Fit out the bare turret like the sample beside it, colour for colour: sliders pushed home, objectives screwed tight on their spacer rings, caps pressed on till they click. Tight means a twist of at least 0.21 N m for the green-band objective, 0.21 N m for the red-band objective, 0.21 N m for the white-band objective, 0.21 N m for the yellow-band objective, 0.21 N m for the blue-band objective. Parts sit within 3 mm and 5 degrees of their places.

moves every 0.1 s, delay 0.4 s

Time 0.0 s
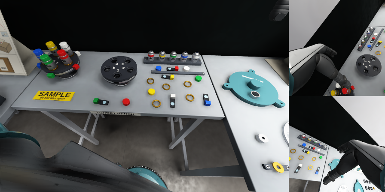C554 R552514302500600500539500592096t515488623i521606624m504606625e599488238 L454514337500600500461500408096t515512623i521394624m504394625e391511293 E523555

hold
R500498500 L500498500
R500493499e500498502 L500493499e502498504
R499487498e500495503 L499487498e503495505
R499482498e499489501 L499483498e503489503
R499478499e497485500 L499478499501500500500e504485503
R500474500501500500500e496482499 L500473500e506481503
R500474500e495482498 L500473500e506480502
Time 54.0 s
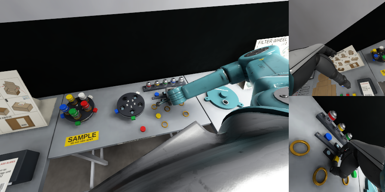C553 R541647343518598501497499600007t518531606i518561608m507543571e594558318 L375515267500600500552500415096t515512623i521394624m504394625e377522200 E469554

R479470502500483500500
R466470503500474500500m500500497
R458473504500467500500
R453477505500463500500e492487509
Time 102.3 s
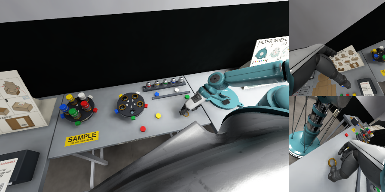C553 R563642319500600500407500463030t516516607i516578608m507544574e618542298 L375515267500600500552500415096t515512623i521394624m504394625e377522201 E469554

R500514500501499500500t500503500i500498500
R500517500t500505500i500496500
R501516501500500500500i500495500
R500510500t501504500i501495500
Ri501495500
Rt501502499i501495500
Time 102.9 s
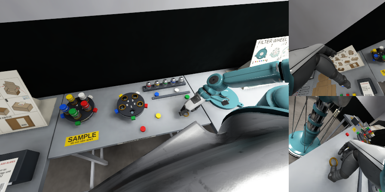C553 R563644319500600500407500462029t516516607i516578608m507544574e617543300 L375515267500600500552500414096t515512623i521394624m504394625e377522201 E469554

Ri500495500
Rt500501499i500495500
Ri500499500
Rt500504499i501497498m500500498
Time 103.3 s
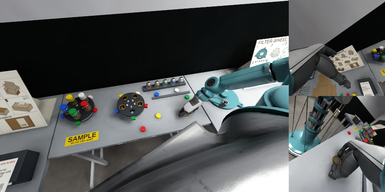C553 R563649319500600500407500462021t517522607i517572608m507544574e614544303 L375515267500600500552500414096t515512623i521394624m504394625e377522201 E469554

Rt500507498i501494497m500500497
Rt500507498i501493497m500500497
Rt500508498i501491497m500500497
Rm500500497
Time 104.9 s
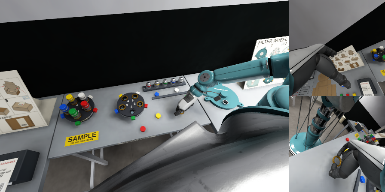C553 R551639318500600501416500445017t517524607i517568608m507544564e612543305 L375515267500600500552500415096t515512623i521394624m504394625e377522201 E469554

R447486496500476501500
R447487496500476501500
R447488496500475500500
R447490496500475500500
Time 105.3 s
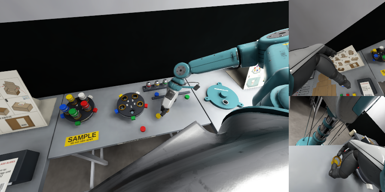C553 R528632317500600500441500419018t517524607i517568608m507545563e596545320 L375515267500600500552500415096t515512623i521394624m504394625e377522201 E469554

R453495496500479500500e439503508
R462499497500483500500e449502502
R475503499501488501500
R487505499500494501500
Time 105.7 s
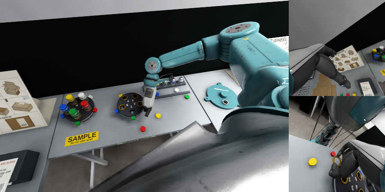C553 R505626315500600500475500403018t517524607i517568608m507545563e571547331 L375515267500600500552500415096t515512623i521394624m504394625e377522201 E469554

R495505499500498500500
R498503500
hold
hold
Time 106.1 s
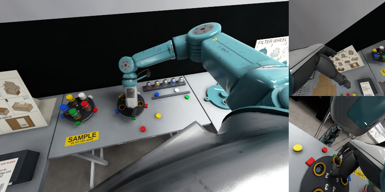C553 R489625314500600500501500400018t517524607i517568608m507545563e549549333 L375516267500600500552500415096t515512623i521394624m504394625e377522200 E469554

hold
hold
hold
R500504500
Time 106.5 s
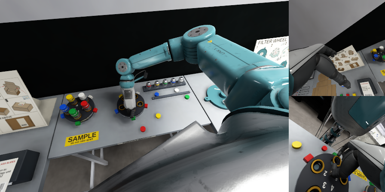C553 R487627314500600500503500400018t517524607i517568608m507545563e546550333 L375516267500600500552500415096t515512623i521394624m504394625e377522200 E469554

R501507500501499500500
R501507499
R500504499500500500500t500507498i501493498
R500503500t500502499i500498499
Rt500499500i500501500
Rt500498500
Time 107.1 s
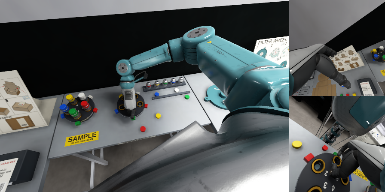C553 R487628314500600500503500400018t517524607i517568608m507545563e546551333 L375516267500600500552500415096t515512623i521394624m504394625e377522200 E469554

Rt500497500i500502500
Rt499495500i499506500m500499503
Rt499497500m500499507
Rm500498507
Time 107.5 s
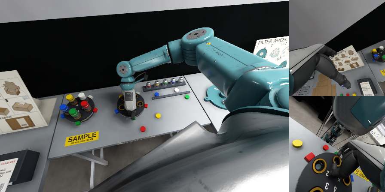C553 R488630314500600500504500400018t517523607i517569608m507545563e546552332 L375516267500600500552500414096t515512623i521394624m504394625e377522200 E469554

Ri500501500m500500506
Rt500500499m500500505
R500495500
R500488500
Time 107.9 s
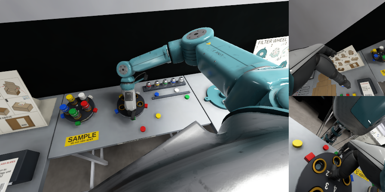C553 R488630314500600500504500400025t516519607i516573608m507544566e546552332 L375516267500600500552500414096t515512623i521394624m504394625e377522200 E469554

R500483500m500500501
R500482500
R500486500
R500491500
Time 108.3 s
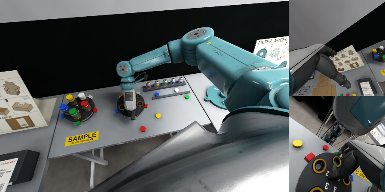C553 R488629314500600500504500400025t516519606i516575608m507543573e546551333 L375516267500600500552500415096t515512623i521394624m504394625e377522200 E469554

R500496500e499494501
R500498500
hold
hold
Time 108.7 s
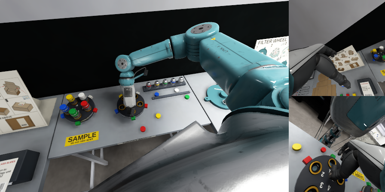C553 R488622314500600500504500400025t516519606i516575608m507543574e548548333 L375516267500600500552500414096t515512623i521394624m504394625e377522200 E469554

R500500500
Rt501499504i500503506m499500505
Rt502492512i501513514m499502521
Rt500481517i503524516m498523542
Rt496473512i505525509m500555544
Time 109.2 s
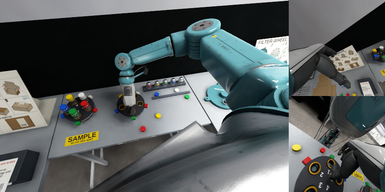C553 R488621314500600500504500400025t516519606i516575608m507543574e548546333 L375515267500600500552500415096t515512623i521394624m504394625e377522201 E469554

Rt499479505i505513503m501554529
Rt500487500i505503501m502537510
Rt501495500i503503500m501519501
Rm500509499
